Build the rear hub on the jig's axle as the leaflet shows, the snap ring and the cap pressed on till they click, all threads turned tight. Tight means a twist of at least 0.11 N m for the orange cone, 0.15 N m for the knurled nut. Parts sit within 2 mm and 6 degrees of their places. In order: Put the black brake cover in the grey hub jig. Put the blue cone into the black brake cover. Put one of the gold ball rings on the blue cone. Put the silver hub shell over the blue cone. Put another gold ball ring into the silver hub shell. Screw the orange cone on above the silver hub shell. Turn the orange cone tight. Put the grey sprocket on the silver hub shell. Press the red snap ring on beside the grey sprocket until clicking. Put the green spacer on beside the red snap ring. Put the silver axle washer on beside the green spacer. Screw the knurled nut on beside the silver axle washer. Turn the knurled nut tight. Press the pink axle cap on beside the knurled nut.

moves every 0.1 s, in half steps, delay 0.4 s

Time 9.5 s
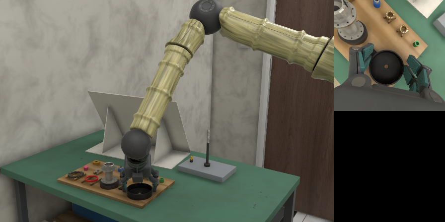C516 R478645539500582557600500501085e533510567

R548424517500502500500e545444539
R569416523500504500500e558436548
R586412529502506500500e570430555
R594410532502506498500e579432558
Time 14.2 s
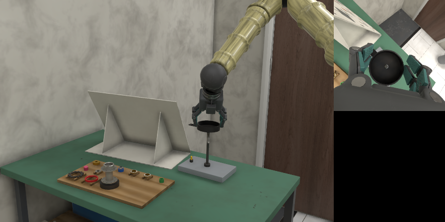C516 R540605591502582557600502493085e612488623

R500550498e470524501
R500554498e470528503
R500554498e470528503
R500554498
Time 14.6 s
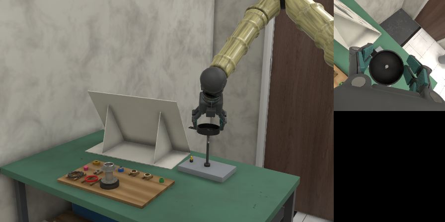C516 R540609591502582557600502493085e609490623

R500556498498500502500
R500554498e470530499
R500550498e470530499
R500536498e478522498
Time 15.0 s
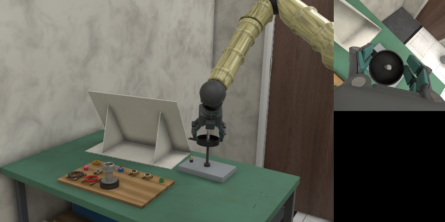C516 R540621591503582557600502493085e602495623

R500520498e488512499
R500508498e494506499
R500506498e494506497
R500506498e496506498
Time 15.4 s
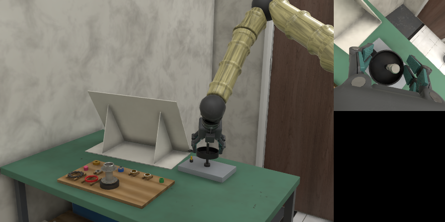C516 R540633591502582557600503493085e595501623

R500504498e498504500
R500506498e496506500
R500510498e492508499
R500510498e492506497
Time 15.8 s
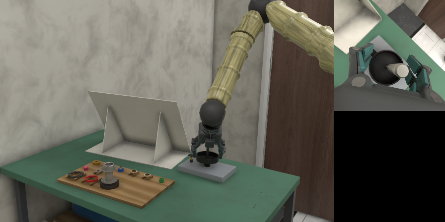C516 R540636591502582557600503493085e592503623

R500506498e496504498
Re500504500
hold
hold
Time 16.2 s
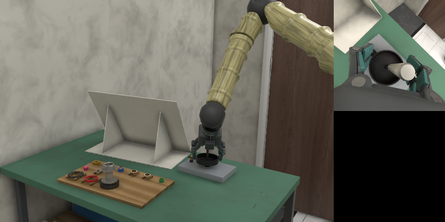C516 R540639591502582557600503493085e591504623

hold
R500498498500500500511
hold
hold
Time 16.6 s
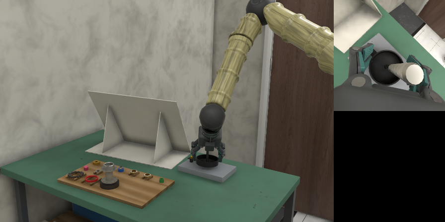C516 R540640591502582557600503493085e590505623

hold
hold
hold
R500486498
R500468498
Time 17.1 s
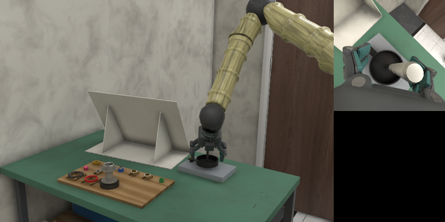C516 R540639591502582557600503493096e590505623

R500442498e537472506
R502418500e553462506
R502402500e561454505
R500396498e560452499
R493404491502502498500e541454491
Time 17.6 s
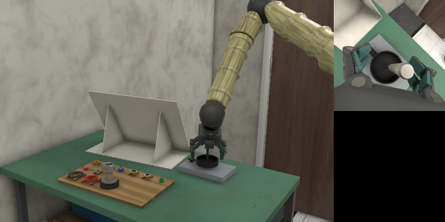C516 R540636591502582557600503493096e592503623

R482420482e512458481
R458454464502504498500e458464462
R438488446502508498500e409472446
R422516432502510496500e377484429
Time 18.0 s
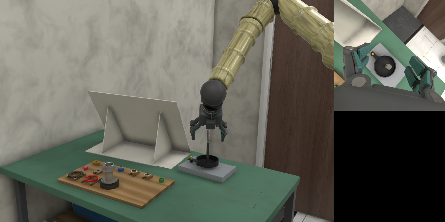C516 R539616590501583556600503493096e606494624

R413530423500510496460e366496420
R406536416498508498460e366508414
R402538414498508500460e376518413
R402540434500510502460e395530425
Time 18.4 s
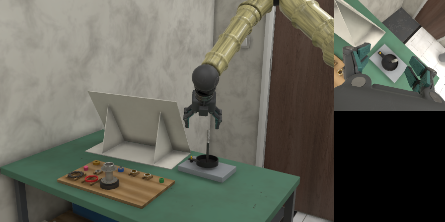C516 R531605583504582557599502490096e598486617

R402540465500510502482e417536443
R400540505498510502500e438542463
R397540535498508502500e451548479
R393542554498508502500e458554486
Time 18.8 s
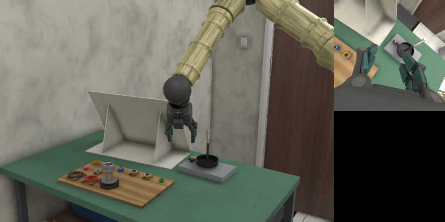C516 R511613566511582557598499483056e569487598

R394542562500510502500e458558486
R398542564500508502500e458560483
R406542561500506502500e460560480
R423540549500504502500e466556482
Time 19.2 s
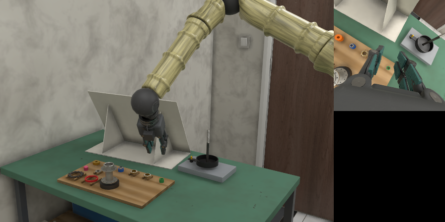C516 R492620564514582556597500476038e553496588

R442536539e474544485
R464526524e483530490
R483514514e494514497
R495504507e498506500
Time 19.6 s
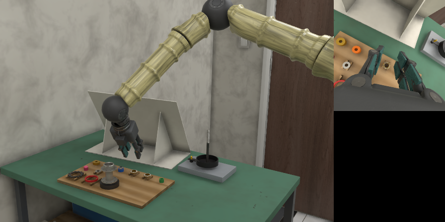C516 R467631578519582554595499468038e544509584

hold
hold
hold
hold
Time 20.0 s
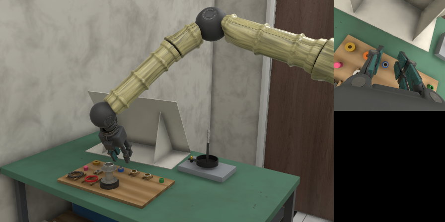C516 R459637584519582554595499468038e539517582

hold
R500514500
R500530498
R500532498
R500526498
R502518500
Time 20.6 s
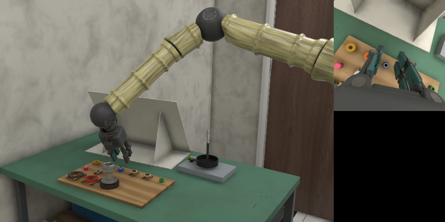C516 R458637584519582554595500468038e539517582

R502510500
R500504498
Re500506504
hold
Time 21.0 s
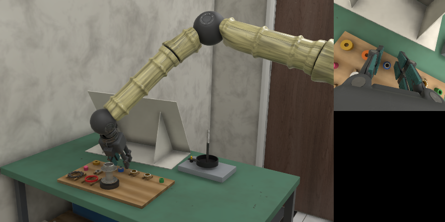C516 R458643584519582554595500468038e537520580

hold
hold
R502500498500502500478
hold
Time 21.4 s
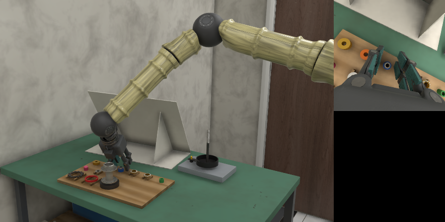C516 R458645584519582554595500468038e537521580

hold
R500498500
hold
hold
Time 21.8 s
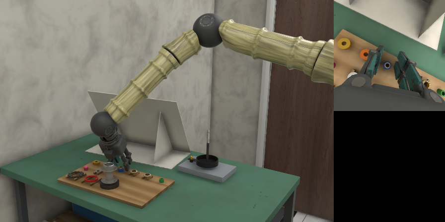C516 R458645584519582554595500467038e537522581

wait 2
R500490500
R502480500
R514464496
R528448495500502500500e524460519
R553434492500508500500e538446530
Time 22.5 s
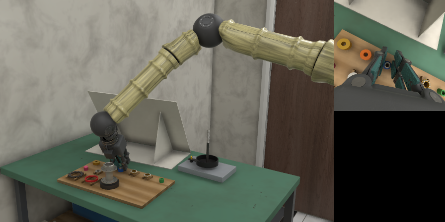C516 R458645584519582554594500467020e537522581

R575428490500512500500e551436539
R593426488500514498500e559434542
R603424487500514498500e565436543
R607424486502516498500e569438545
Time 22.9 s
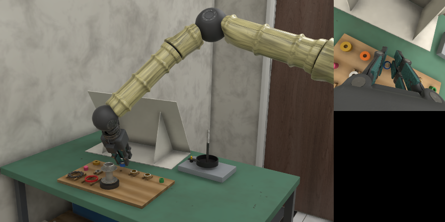C516 R461638584519582554594500467020e540516583

R609424484500516498500e571442542
R607424484500516498500e575446540
R607426486500516496500e579452540
R608432490500516496500e581460539
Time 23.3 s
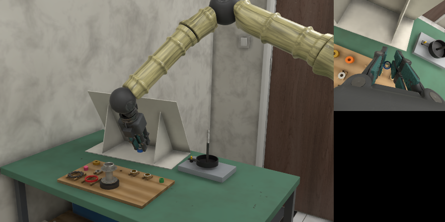C516 R480622581523582552591501459020e553501592

R606442498502516498500e581468541
R604468515502516498500e580486548
R598494531500514498500e578504554
R592516548500512496500e577520558
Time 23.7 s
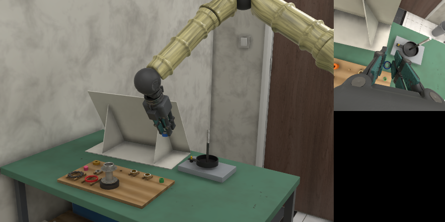C516 R500608578527582550587501450020e571489601

R583524557500508498500e577528558
R568522553e570528549
R555514540502502498500e556522536
R535508522502502498500
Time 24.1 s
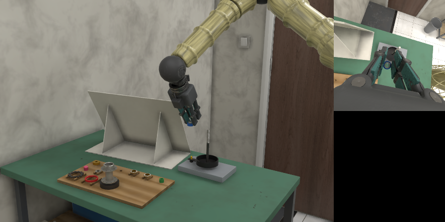C516 R526598580533582546580501440020e589486612

R517502512
hold
R502500500
hold
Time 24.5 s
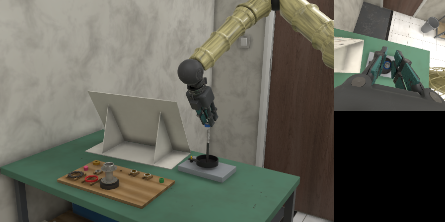C516 R541603591535582545578500438020e605492623

hold
hold
hold
hold
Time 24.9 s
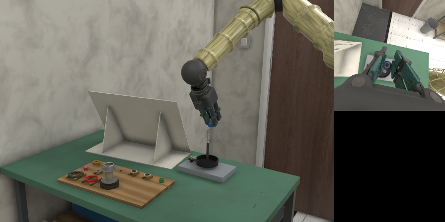C516 R544603593536582545578500437020e607492624

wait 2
R495500490
R488504483
R486504481
R488502485
R495502492
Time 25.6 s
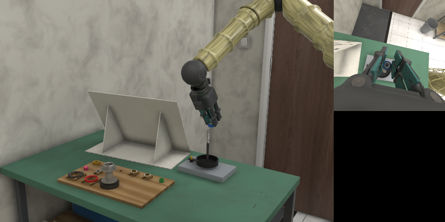C516 R544604592536582545578500437020e607492624

R500504498
R500508498e501510506
R500510498e496510504
R500516500e492508503
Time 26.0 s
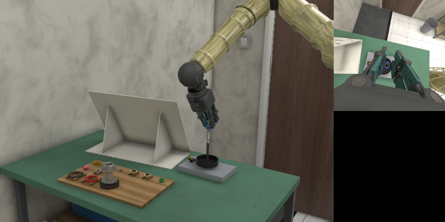C516 R541604589536582545578500437020e602491621

R500524500
R500540498
R500554498e474522499
R500562500e472528501
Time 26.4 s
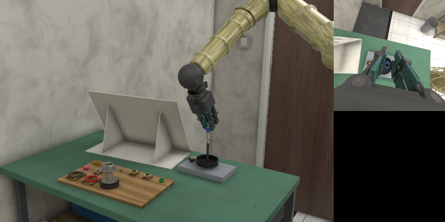C516 R541607589536582545578500437020e602492622

R502562500e472528501
R500560498e470528499
R500560498
R500560498
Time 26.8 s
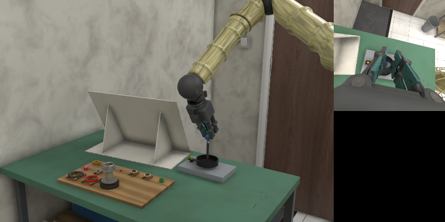C516 R541616589536582545578500437020e597495621

R500556498498500502500
R500540498e484522500
R502522500e492514501
R502510500e496508500
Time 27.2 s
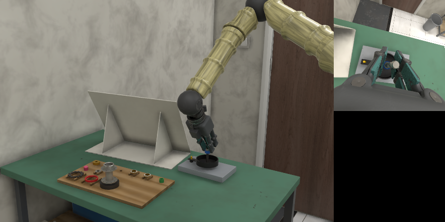C516 R541630589537581545578500437020e589501620

R500504498e498504500
Re498504500
hold
hold
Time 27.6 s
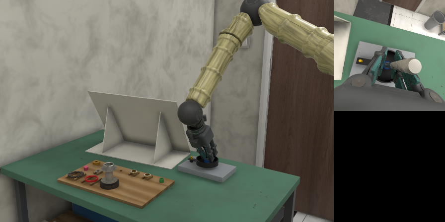C516 R541638589536582544578500437020e584505620

hold
hold
hold
hold
R500498498
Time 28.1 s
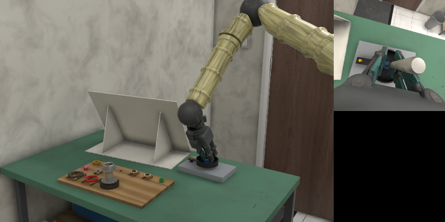C516 R541639589536582545578500437020e584506620

hold
hold
R500498498500500500510
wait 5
R502488500
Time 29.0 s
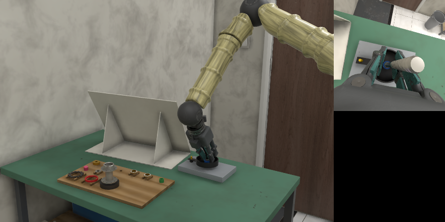C516 R541638589536582544578500437031e584506620

R502470500
R500444498e531476507
R500420498e543468507
R502404500e551460506
R502398500e551458502
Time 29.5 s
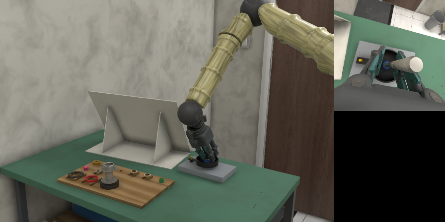C516 R541638589536582544578500437031e585505620

R498402496502504498500e542460499
R489410489502510498500e523464491
R469432471502522498500e483466474
R448458451502538498500e443472458
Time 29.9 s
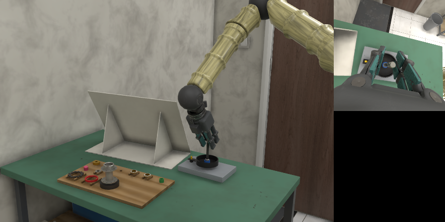C516 R541622589535582544578500437031e594498621

R430484433500552498500e413484445
R419502422500560498511e401498440
R412510415500566500500e401510440
R410516417500568500500e409518446
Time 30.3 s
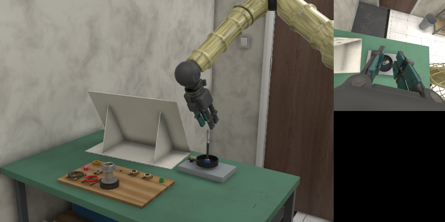C516 R538603586539582541572500431031e599490619

R414532433500568500500e423530458
R418552453498570500500e437546475
R425574480498570502500e451558491
R432590501500566502500e460570504
